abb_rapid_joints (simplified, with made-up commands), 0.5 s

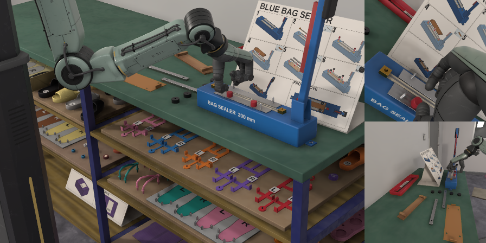R joints 47 1 113 28 -85 -42, 466 -255 86, 5 0 -100, 100 -1 5, 13, tips 22 33 129, 23 79 131, 7 52 89, -14 48 80. Torso joints 716. Base. Camera -673 -1318 795, 59 66 -46, 73 -68 -5
MoveAbsJ [47.3,1.1,113.1,27.9,-85.3,-41.9], v10, fine, tool0;
g_MoveTo 13.4;
Set_thumb [22.3,33.4,129.0];
Set_index [23.4,79.4,130.5];
Set_middle [7.3,52.5,89.5];
Set_ring [-13.8,48.3,79.9];
Set_torso [715.5];
Set_base [0.0,0.0,0.0];

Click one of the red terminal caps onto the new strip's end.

MoveAbsJ [47.3,0.4,113.0,28.2,-84.2,-42.4], v20, fine, tool0;
g_MoveTo 13.7;
Set_thumb [22.2,33.6,129.0];
Set_index [23.4,79.7,130.5];
Set_middle [7.6,52.6,89.8];
Set_ring [-13.5,48.3,80.3];
Set_base [0.1,0.0,0.0];
